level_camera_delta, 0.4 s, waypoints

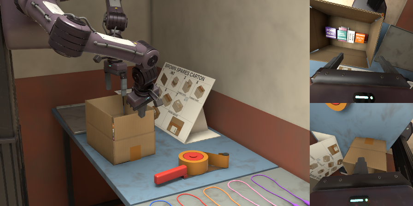R -52 486 1437, -8 85 52, -77 28 -58, 0. L -167 465 1687, 0 100 0, -60 0 80, 110. Base. Camera 1511, 0 30 96, 100 1 0

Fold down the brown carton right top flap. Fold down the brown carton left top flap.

R482514481489509532501 L503501500500510499500 B500500500
